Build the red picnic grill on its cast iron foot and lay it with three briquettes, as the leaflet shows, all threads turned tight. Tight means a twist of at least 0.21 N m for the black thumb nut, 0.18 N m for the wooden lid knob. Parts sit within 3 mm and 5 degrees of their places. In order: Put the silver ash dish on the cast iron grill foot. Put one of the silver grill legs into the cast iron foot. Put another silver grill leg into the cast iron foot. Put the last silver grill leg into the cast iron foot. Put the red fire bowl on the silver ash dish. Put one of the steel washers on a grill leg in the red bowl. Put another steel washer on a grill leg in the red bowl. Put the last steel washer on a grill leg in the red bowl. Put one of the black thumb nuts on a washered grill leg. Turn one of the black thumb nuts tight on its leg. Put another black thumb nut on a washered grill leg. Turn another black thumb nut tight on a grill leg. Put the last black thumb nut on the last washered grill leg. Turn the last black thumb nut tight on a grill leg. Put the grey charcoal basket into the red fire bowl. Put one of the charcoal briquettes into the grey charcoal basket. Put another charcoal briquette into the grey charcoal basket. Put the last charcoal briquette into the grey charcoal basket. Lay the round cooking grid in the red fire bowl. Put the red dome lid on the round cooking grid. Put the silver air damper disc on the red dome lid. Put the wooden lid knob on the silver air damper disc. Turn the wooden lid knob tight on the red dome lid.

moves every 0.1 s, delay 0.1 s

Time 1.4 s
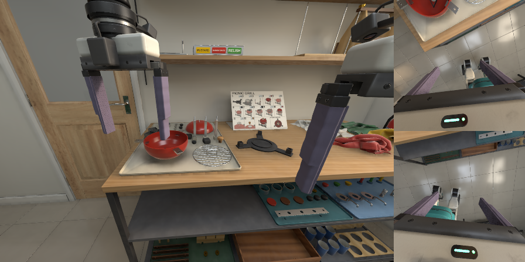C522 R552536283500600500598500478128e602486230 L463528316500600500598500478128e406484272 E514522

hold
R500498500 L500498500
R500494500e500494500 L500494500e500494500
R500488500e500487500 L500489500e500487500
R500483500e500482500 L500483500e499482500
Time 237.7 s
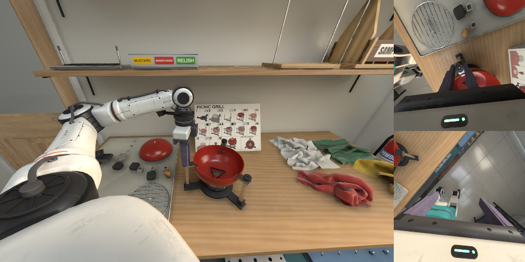C530 R574533241500600500565500424128e584484168 L485593350500600500519500598026e414541336 E550530

L500500500500535500500
L500500500500546500500
L500500500500550500500
L500500500500551500500
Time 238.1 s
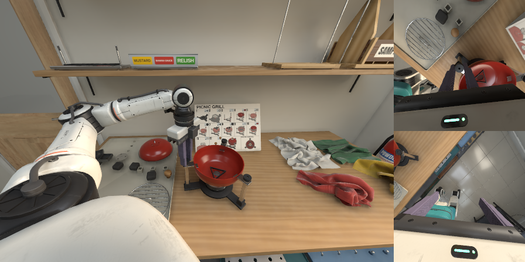C530 R574533241500600500565500424128e584484168 L485593350500600500567500574026e413542336 E550530

L500500500500552500500
L500500500500552500500
L500500500500551500500
L500500500500551500500
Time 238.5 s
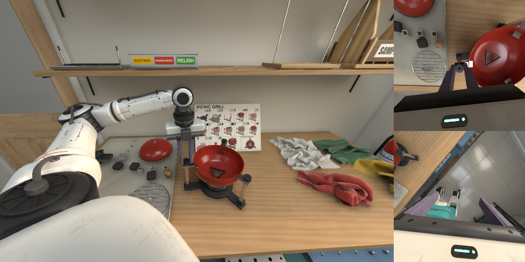C530 R574533241500600500565500424128e584484168 L485593350500600500600500504026e413542336 E550530

L500500500500552500500
L500500500500552500500
L500500500500551500500
L500500500500551500500
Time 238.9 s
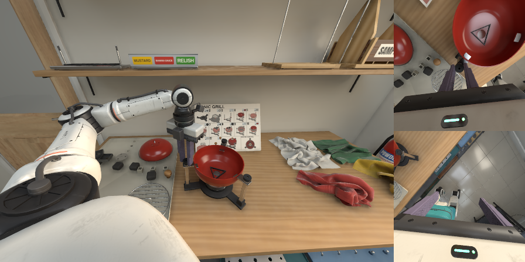C530 R574533241500600500565500424128e584484168 L486593350500600500573500432026e413542336 E550530

L499500500501552500500
Re500501500 L499500500501552500500e499496500
L500500500500551500500
L500500501500551500500
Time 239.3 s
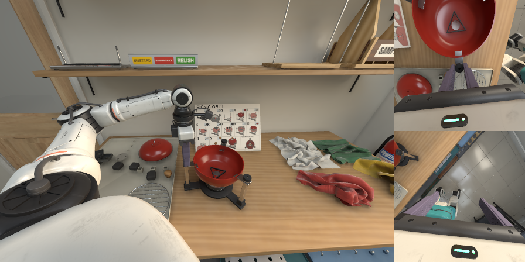C530 R574533241500600500565500424128e584484168 L485593350501600500502500400026e413541336 E550530

L500500501501552500500
L500500500501552500500
L500500500501551500500
L500499500500551500500
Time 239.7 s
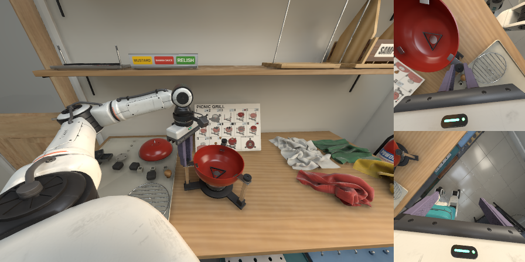C530 R574533241500600500565500424128e584484168 L485593350500600500430500428026e413541336 E550530

L500499500500552500500
L500499500500552500500
L500499500500551500500
L500499500500549500510
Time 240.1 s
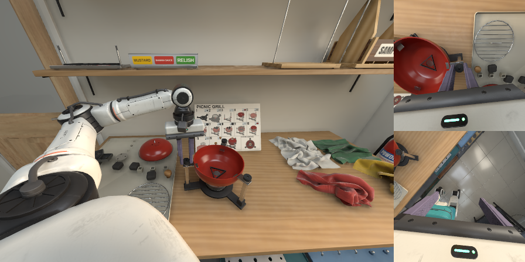C530 R574533241500600500565500424128e584484168 L485593350500600499400500499026e413541336 E550530

L500499500500539500509
L500499500500525500500
L500500500500504500500
L500501500500484500500
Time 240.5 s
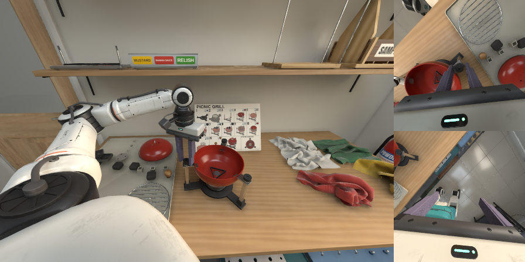C530 R574533241500600500565500424128e584484169 L485592350500600499412500547035e413542336 E550530

L500501500500466500500
L500500500500454500500
L500500500500450500500
L500500500500449500500
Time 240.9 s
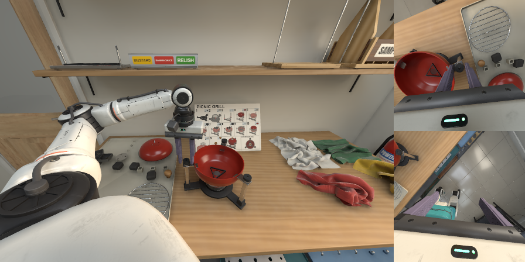C530 R574533241500600500565500424128e584484168 L485593350500600500400500493035e413542336 E550530

L500500500500448500500
L500500500500448500500
L500500500500449500500
Re499500500 L500500500500449500500e500497500
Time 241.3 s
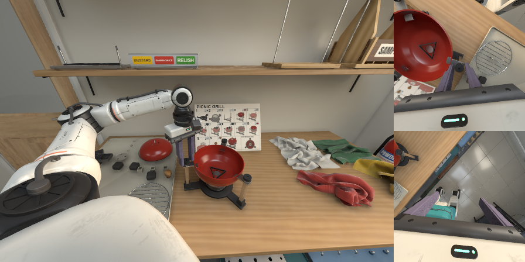C530 R574533241500600500565500424128e584484168 L486593350501600500436501424035e413542336 E550530

L500500500500448500500
L500500500500448500500
L499501500499449500500
L500500500499449500500
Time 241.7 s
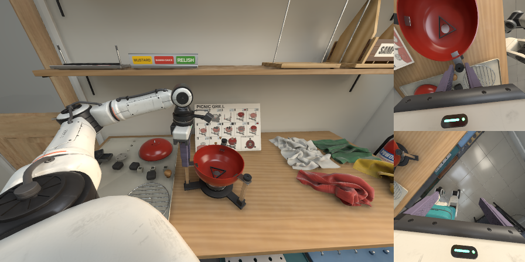C530 R574533241500600500565500424128e584484168 L485593350500600501509501400035e413541336 E550530

L500500500500448500500
L500500500500448500500
L500500500500449500500
L500500500500449500500
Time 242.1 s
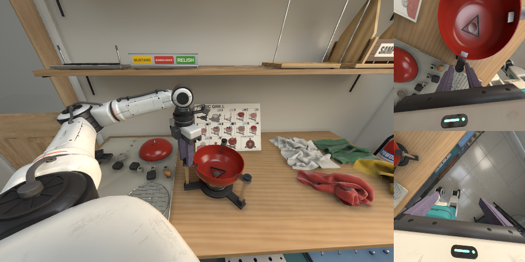C530 R574533241500600500565500424128e584484168 L485593350500600501578500437035e413541336 E550530

L500500500500449500500
L500500500499449500500
L500500500500448500500
L500500500500448500500
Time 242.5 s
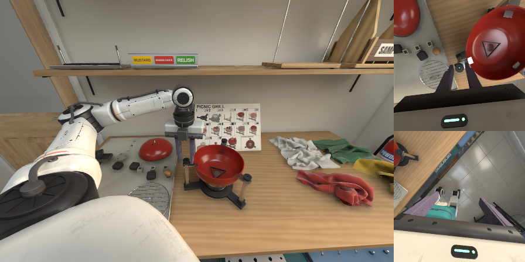C530 R574533241500600500565500424128e584484168 L485593350500600500599500511035e414542336 E550530

L500500500500449500500
L500500500500449500500
L500500500500449499500e498497499
L500500500500450499483
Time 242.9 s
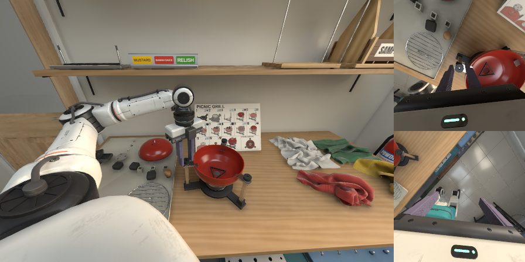C530 R574533241500600500565500424128e584483168 L485593350499600500562501579035e413541336 E550530

L500500500500461500500
L500500500500474500500
L500500500500487500500
L500500500
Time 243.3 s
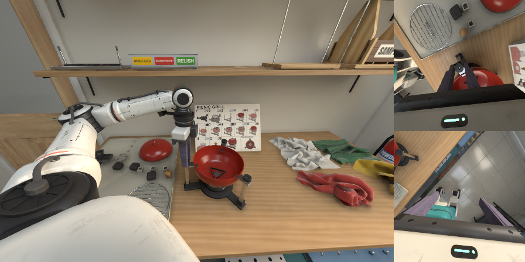C530 R574534241500600500565500424128e584484168 L485593350500600500514500599026e413542336 E550530

hold
hold
L500500500500500500490
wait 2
L500500500500509500500
L500500500500521500500
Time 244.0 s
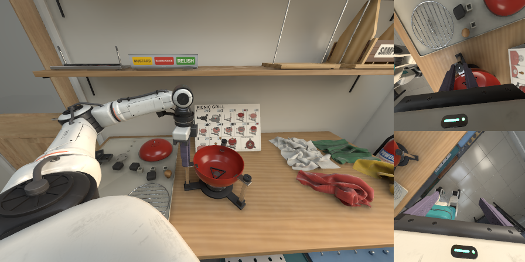C530 R574534241500600500565500424128e584484168 L485593350500600500519500598025e413542336 E550530

L500500500500535500500
L500500500500546500500
L500500500500550500500
L500500500500551500500
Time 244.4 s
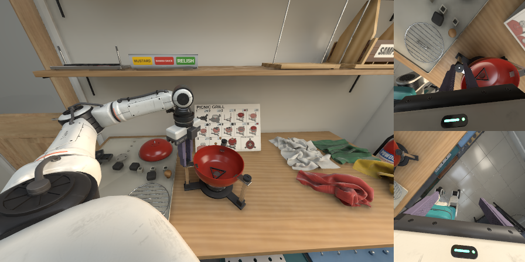C530 R574534241500600500565500424128e584484168 L485593350500600500574500567025e413542336 E550530

L500500500500551500500
L500500500500551500500
L500500500500552500500
L500500500500552500500
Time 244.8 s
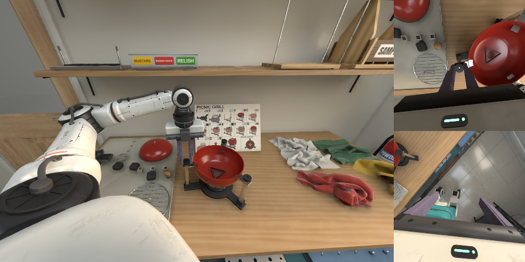C530 R574534241500600500565500424128e584484168 L485593350500600500600500494025e413542336 E550530

L500500500501551500500
L500500500501551500500
L500500500500552501500
L500500500500552501500
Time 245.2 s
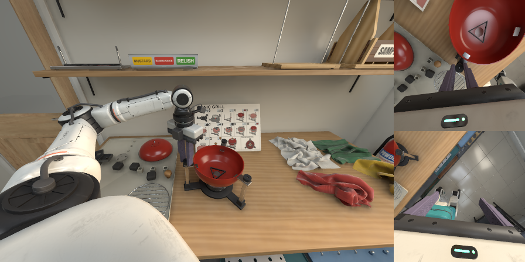C530 R574534241500600500565500424128e584484168 L486593350500600500566500425025e413542336 E550530

L499500500500552500500
L499500500500551500500
L500500500501551500500
L500499500501552500500
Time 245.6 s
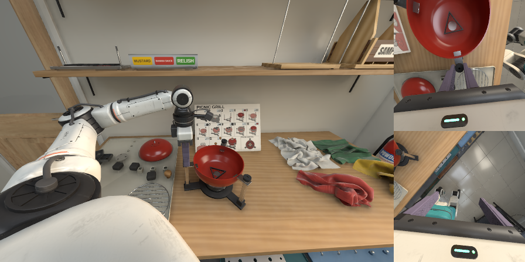C530 R574534241500600500565500424128e584484168 L485593350501600500493500400025e413543336 E550530

L500499500500552500500
L500499501501551500500e500498501
L500499500501551500500
L500499500500552500500
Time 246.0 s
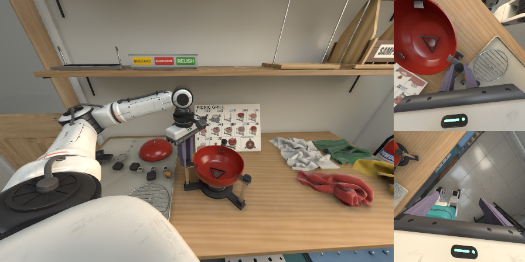C530 R574534241500600500565500424128e584484168 L485594350500600500424500435025e413543336 E550530

L500499501500552500500
L500499500501551500500
L500499500501551500500
L500499500500550500510
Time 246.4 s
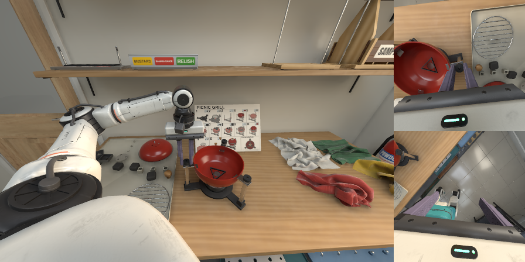C530 R574534241500600500565500424128e584484168 L485594350500600500400500509025e414543336 E550530

L500499500500539500500
L500499500500524500500
L500500500500504500500
L500501500500485500500
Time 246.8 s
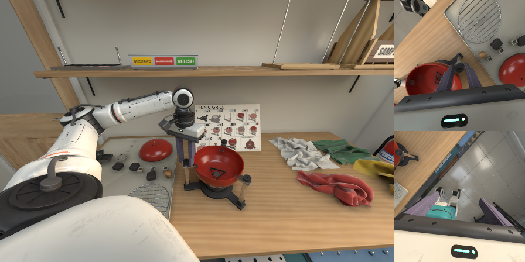C530 R574534241500600500565500424128e584484168 L486594350500600500409500541035e414543336 E550530

L500501500500467500500
L500500500500454500500
L500500500500449500500
L499501500500448500500
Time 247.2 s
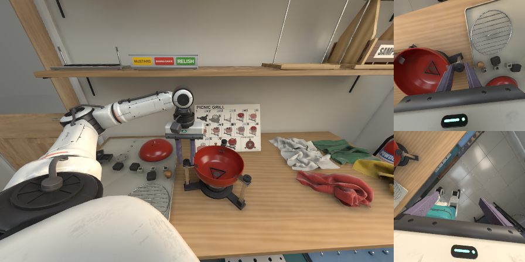C530 R574534241500600500565500424128e584484168 L486594350500600500401500483035e414543336 E550530

Re500501500 L500500500500448500500e498496499
L500500500500449500500
L500499500500449500500
L500501500500448500500
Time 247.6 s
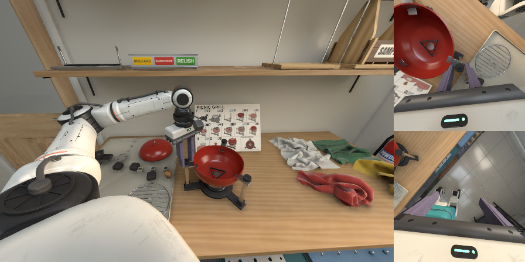C530 R574534241500600500565500424128e584484168 L485594350500600500443500418035e413542336 E550530

L500500500500448500500
L500500500500449500500
L500500500500449500500
L500500500500449500500
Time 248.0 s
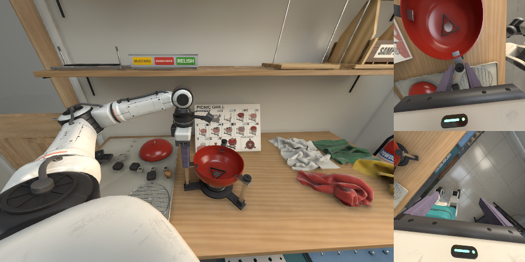C530 R574534241500600500565500424128e584484168 L485594350500600501519501402035e413542336 E550530

L500500500500449500500
L500500500500448500500
L500500500500448500500
L500500500500449500500
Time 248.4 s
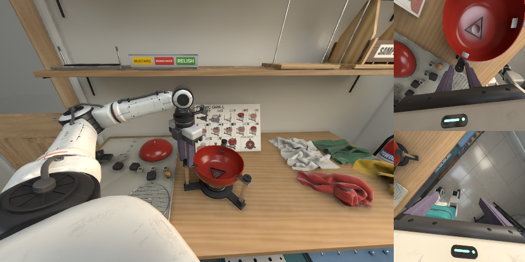C530 R574534241500600500565500424128e584484168 L485594350500600501584501445035e413543336 E550530

L500500500500449500500
L500500500500448499500
L500500500500448499500
L500500500500449500500
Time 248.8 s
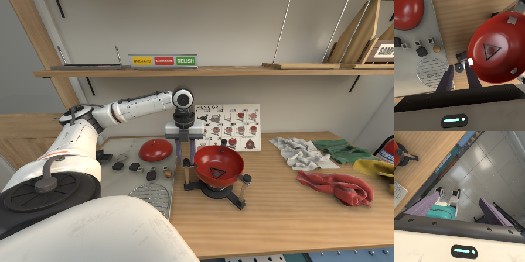C530 R574534241500600500565500424128e584484168 L485594350500600501598500521035e413543336 E550530

L500500500499449500500
L500500500500448500500
L500500500500448500500
L500500500500451500483
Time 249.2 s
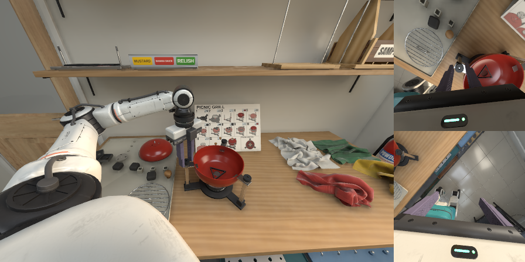C530 R574534241500600500565500424128e584484168 L485594350499600500545501589035e414543336 E550530

Re499500500 L500500500500462500500e498496499
L500500500500474500500
L500499500500487499500
L500500500500496500500
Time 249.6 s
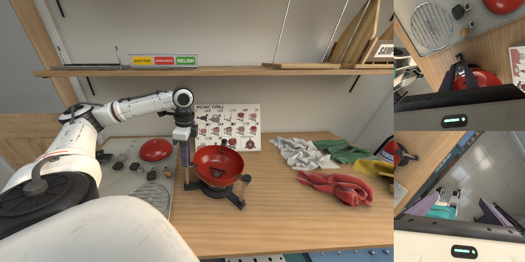C530 R574534241500600500565500424128e584484168 L485594350500600500514500599027e413542336 E550530

hold
hold
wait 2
L500500500500510500500
L500500500500521500500
